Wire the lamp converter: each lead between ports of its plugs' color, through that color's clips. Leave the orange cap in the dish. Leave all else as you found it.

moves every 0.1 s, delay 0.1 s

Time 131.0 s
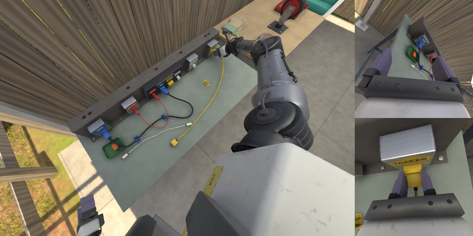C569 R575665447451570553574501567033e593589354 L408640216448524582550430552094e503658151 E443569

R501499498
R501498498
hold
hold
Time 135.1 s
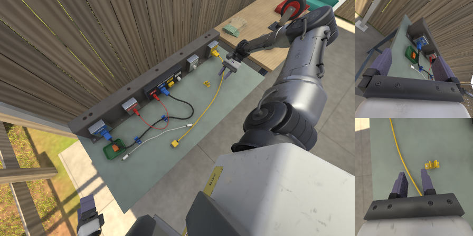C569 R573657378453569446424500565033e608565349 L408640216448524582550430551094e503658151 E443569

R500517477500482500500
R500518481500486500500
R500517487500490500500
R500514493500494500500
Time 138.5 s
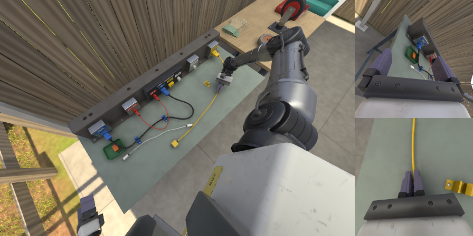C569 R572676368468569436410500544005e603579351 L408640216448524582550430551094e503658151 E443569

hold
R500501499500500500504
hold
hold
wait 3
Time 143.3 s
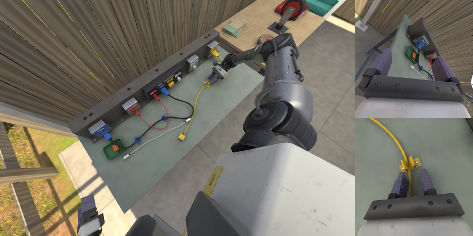C569 R561677392437570466453500588034e599585352 L408641216448524582550430551094e503658151 E443569

R503482501
R506473500
R509470496
R514468490
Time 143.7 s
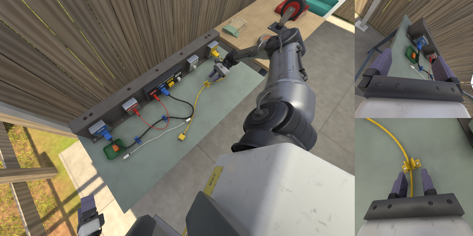C569 R563667391437570467453500588034e603576351 L408641216448524582550430551094e503658151 E443569

R517469485
R519472481
R518477481
R512487487
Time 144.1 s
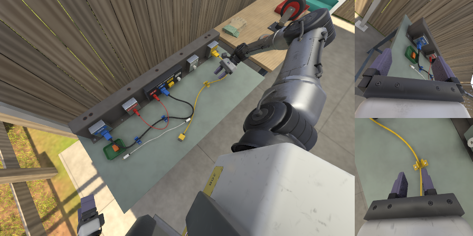C569 R569656385437570467454500589034e609561348 L408641216448524582550430551094e503658151 E443569

R504495495
hold
hold
R500500500
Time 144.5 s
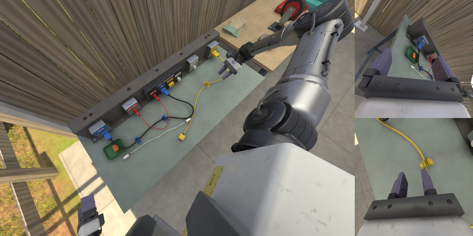C569 R571654383437570467453500588034e610559347 L408641216448524582550430551094e503658151 E443569

R500497500 L500497500
R500492500e501493499 L500491500e500493500
R500485500e501486499 L500485500e500485500
R500480500e501480500 L500480500e500479500
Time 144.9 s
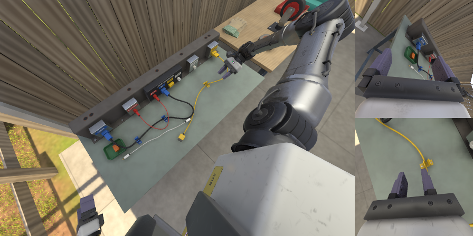C569 R571653383437570466453500588034e610559347 L408640216448524582550430551094e503658151 E443569

R500476500e501477499 L500476500e499478500
R500472500e501474499 L500472500e497478500
R500474500e501475499 L500474500e498479500
R501479500e500479500 L500479500e500479500
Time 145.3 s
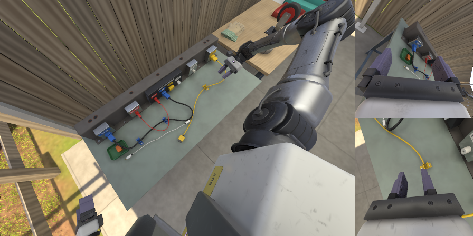C569 R571652383437570466453500588034e611557346 L408638216448524582550430551094e503658151 E443569

R500481500e499481501 L500481500e501479500
R500480500e500480500 L500479500e500479500
R500480500e500480500 L500479500e500479500
R500479500e500479500 L500479500e500479500
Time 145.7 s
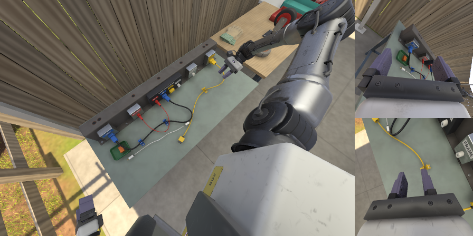C569 R571652383437570466453500588034e611558346 L408638216448524582550430551094e503658151 E443569

R500480500e499480501 L500480500e501479500
R500479500e500480500 L500480500e500479500
R500479500e500480500 L500480500e500479500
R500479500e500479500 L500480500e500479500
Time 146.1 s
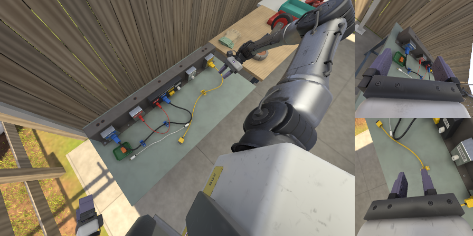C569 R571652383437570466453500588034e611557346 L408639216448524582550430551094e503658151 E443569

R500480500e499480501 L500479500e500479500
R500480500e500480500 L500479500e500479500
R500479500e500479500 L500479500e500479500
R500480500e500480500 L500480500e500479500
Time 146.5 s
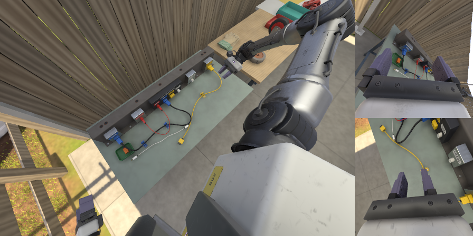C569 R571652383437570466453500588034e611558346 L408639216448524582550430551094e503658151 E443569

R500483500e499482501 L500483500e501479500
R500488500e498487502 L500488500e502481500
hold
hold
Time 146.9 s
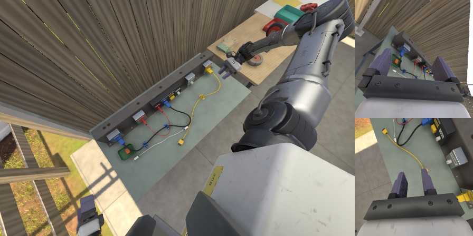C569 R571654383437570466453500588034e610559347 L408641216448524582550430551094e503658151 E443569

hold
hold
hold
B500500501
B500502509
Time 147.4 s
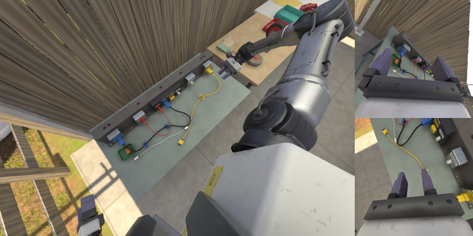C569 R571654383437570466453500588034e610559347 L408640216448524582550430551094e503658151 E443569

B501505525
B502508544
B503510557
B504511563
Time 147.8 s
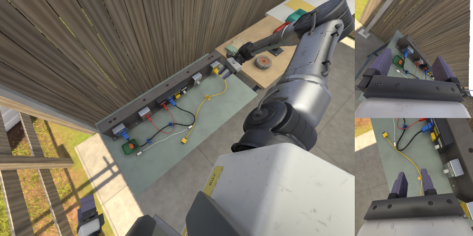C569 R571654383437570466453500588034e610559347 L408640216448524582550430551094e503658151 E443569

B504511560
B504509550
B503505533
hold
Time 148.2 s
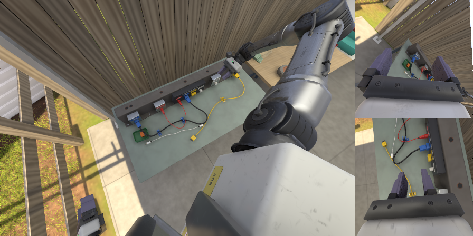C569 R571654383437570466453500588034e611559346 L408640216448524582550430551094e503658151 E443569

hold
hold
hold
hold
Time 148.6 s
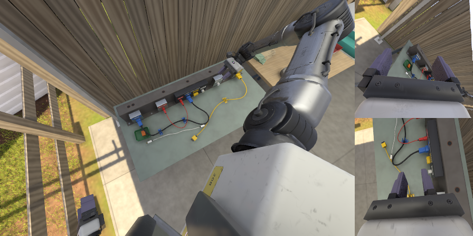C569 R571654383437570466453500588034e610559347 L408640216448524582550430551094e503658151 E443569

hold
R495508487500499500500
R489517473500497500524
R484525462500496500500
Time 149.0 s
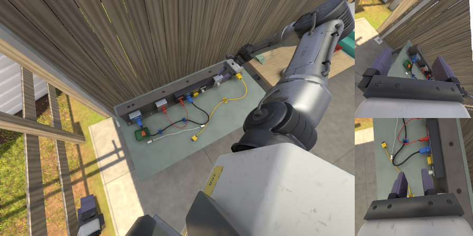C569 R569657378437570465452500588034e610559347 L408640216448524582550430551094e503658151 E443569

R482527458500495499500
R481528456500495499500
R481528455500495500500
R481528455500495500500
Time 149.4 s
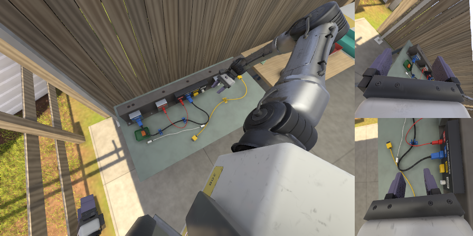C569 R561669360440570461446500584053e609563348 L408640216448524582550430551094e503658151 E443569

R482528455501495499500
R482528455501495499500
R482528455500495500500
R481528456500495500500
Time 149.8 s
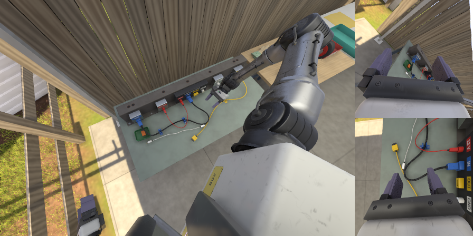C569 R554680341444571457440500580058e607572349 L408640216448524582550430551094e503658151 E443569

R481528456500496499500
R481528455500496499500
R482528455500495500500
R481527455501495500500
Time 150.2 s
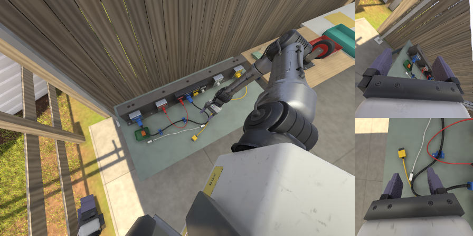C569 R546692323447571454435500576058e603585350 L408640216448524582550430551094e503658151 E443569

R481525454500495499500
R482524456500495499500
R483524460500495500500
R487524469
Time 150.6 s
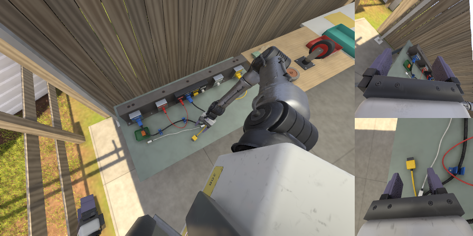C569 R537704303451571450429500570058e597599348 L408640216448524582550430551094e503658151 E443569

R491522479501498500500
R496517489
R499512496
R500506500
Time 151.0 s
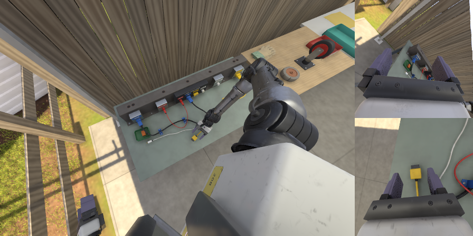C569 R535710299452572450428500570058e594608346 L408640216448524582550430551094e503658151 E443569

R500502500
hold
hold
R497507498500501499500
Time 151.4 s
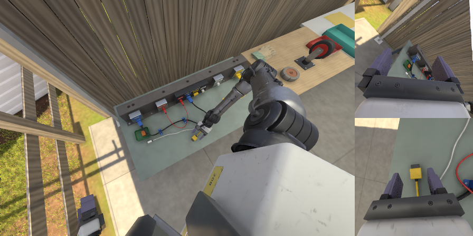C569 R535711298452572450428500570058e594608346 L408640216448524582550430551094e503658151 E443569

R494514495500503499500
R492518493500503500500
R494519494500502500500
R495517497
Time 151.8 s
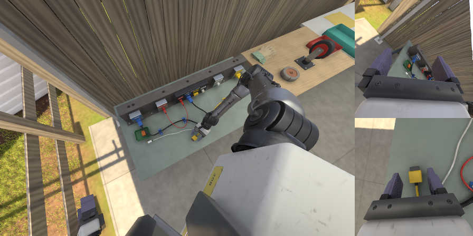C569 R533719296450572452431501572058e592615342 L408640216448524582550430551094e503658151 E443569

R497513498
R499507499
hold
R500500500
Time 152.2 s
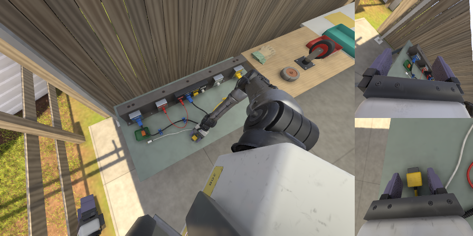C569 R532721296450572452431500572058e591618341 L408640216448524582550430551094e503658151 E443569

R500500500500501500460
R500500500500501500460
R500500499500500500460
R500500500
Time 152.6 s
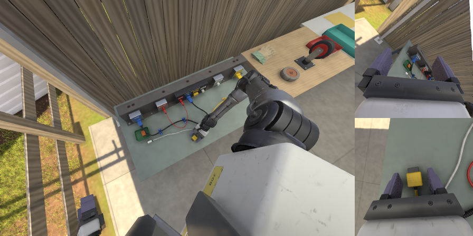C569 R532721296450572452431500573058e591618340 L408640216448524582550430551094e503658151 E443569

hold
R500500500500500500460
R500500500500500500460
hold
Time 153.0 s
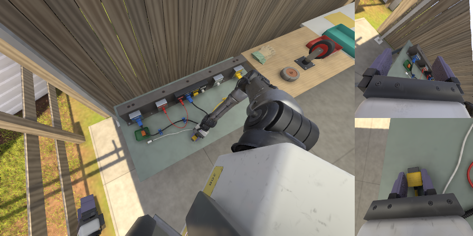C569 R532721296450572452431500572033e591618340 L408640216448524582550430551094e503658151 E443569

hold
hold
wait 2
R505493501
R510485501
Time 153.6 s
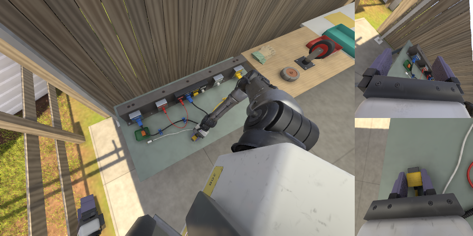C569 R533719296450572452431500572033e592617341 L408640216448524582550430551094e503658151 E443569

R518481502
R521480503500502500500
R520476503500506499500
R515471504501510499500
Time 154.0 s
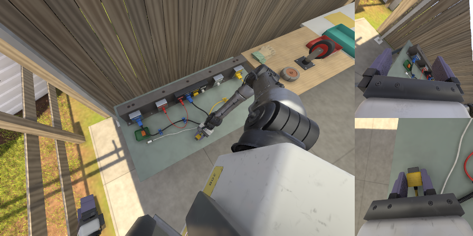C569 R541710297448573455435501576033e600609342 L408640216448524582550430551094e503658151 E443569

R508470505502513498500
R503473505502516497500
R500480507502519496500
R500488509503519495500
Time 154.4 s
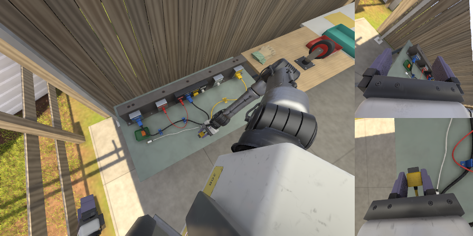C569 R542700299443577470455501589033e612601338 L408640216448524582550430551094e503658151 E443569

R500495511503519494500e517499486
R500499512503519493500e511501490
R502501514503519492500
R503501515503519492500
